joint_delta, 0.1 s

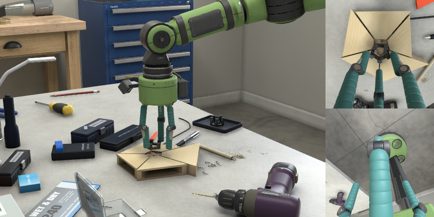R joints 106 29 -84 108 -73 99 -99, 408 -70 1075, 0 0 -100, 0 -100 0, 102. L joints 79 35 110 40 86 75 -25, 388 663 821, 0 0 -100, 78 -63 0, 44. Torso joints 716. Camera -507 1159 1192, 84 -47 -28, -50 -87 -1

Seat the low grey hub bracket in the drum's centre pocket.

L488504507486503495507497
